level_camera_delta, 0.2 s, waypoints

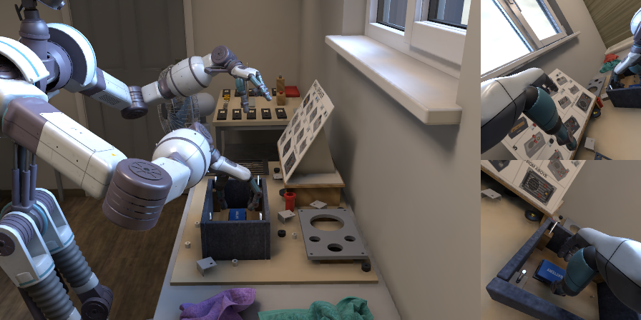R -26 651 1283, 2 100 -1, 100 -2 -1, 62, tips 21 17 153, 34 99 154, 9 100 155. L 49 425 1658, 31 88 -36, -58 48 66, 86, tips 21 14 152, 22 -130 153, 8 -55 96. Base. Camera 1588, -1 37 93, 100 3 0

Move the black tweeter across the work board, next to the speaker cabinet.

R500500500500500500499t500499500i500500500m500500500 L500500500500500500499t500500500i500500500m500501497 B500500500
